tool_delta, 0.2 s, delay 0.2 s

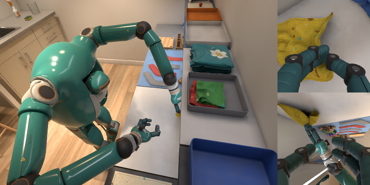R 21 651 414, 49 50 71, -82 1 57, 27, tips 0 -22 145, 12 21 147, -12 21 147. L 217 764 563, 38 85 -36, -75 6 -66, 0, tips 0 1 145, 12 1 146, -12 -8 148. Base. Camera 877, -5 71 70, 100 7 0

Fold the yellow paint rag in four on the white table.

R500500500500500500501t500500500i500500500m500500500 L489519462495500493500t500486493i500510495m500514494
